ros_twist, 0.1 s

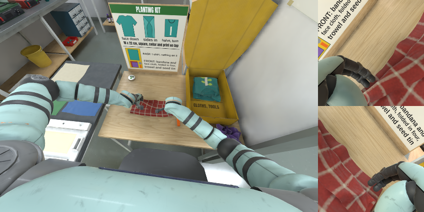R 458 0 828, -1 0 -100, 99 10 -1, 60, tips 13 3 105, 18 76 106, 4 76 105. L 470 186 827, -1 0 -100, -99 11 1, 50, tips 13 -8 104, 18 -71 105, 4 -71 105. Base. Head 7 55. Camera 89 10 1442, 52 7 -85, 12 -99 -1

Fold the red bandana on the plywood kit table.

right_twist: {linear: {x: 0.029, y: 0.003, z: -0.010}, angular: {x: 0.00, y: 0.00, z: 0.00}}
right_gripper: {position: 0.060}
right_thumb: {thumb_x: 0.000, thumb_y: 0.000, thumb_z: 0.000}
right_index: {index_x: 0.000, index_y: 0.000, index_z: 0.000}
right_middle: {middle_x: 0.000, middle_y: 0.000, middle_z: 0.000}
left_twist: {linear: {x: 0.024, y: -0.019, z: -0.008}, angular: {x: 0.00, y: 0.00, z: 0.00}}
left_gripper: {position: 0.050}
left_thumb: {thumb_x: 0.000, thumb_y: 0.000, thumb_z: 0.000}
left_index: {index_x: 0.000, index_y: 0.000, index_z: 0.000}
left_middle: {middle_x: 0.000, middle_y: 0.000, middle_z: 0.000}
cmd_vel: {linear: {x: 0.000, y: 0.000}, angular: {z: 0.00}}
head: {pan: 0.00, tilt: 0.00}
